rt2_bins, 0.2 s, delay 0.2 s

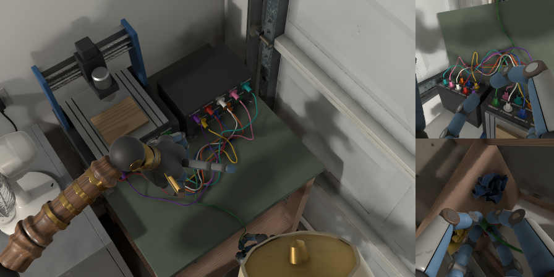R 527 -8 585, 32 56 -76, 79 29 54, 17, tips 0 -18 179, 18 0 179, 0 18 179, -19 0 179. L 641 158 1060, 28 -43 -86, -90 20 -40, 32, tips 0 26 163, 146 0 158, 0 -26 163, -146 0 158. Base. Camera 4 114 2301, 50 -2 -87, -9 -100 -3

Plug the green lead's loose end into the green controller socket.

0 128 128 128 128 128 128 255 128 126 129 132 128 131 128 133 130 124 128 131 128 128 128 128 128 128 213 128 128 128 128 128 128 128 128 128 128 128 128 128 128 128
